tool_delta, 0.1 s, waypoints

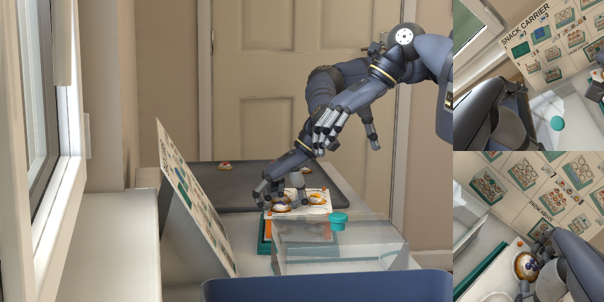R 117 549 1561, 0 100 0, -99 0 -14, 30, tips 16 16 108, 17 78 108, 6 44 66, -10 41 59, -22 41 54. L 225 359 1381, 0 100 0, 97 0 22, 96, tips 15 12 123, 21 -106 124, 4 -106 125, -13 -107 122, -28 -104 102. Base. Camera 1411, 0 26 97, 100 0 0

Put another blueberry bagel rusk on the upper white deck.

R500500500500500501501t500499500i500500500m500500504r500500503l501498502 L500500501 B500500500
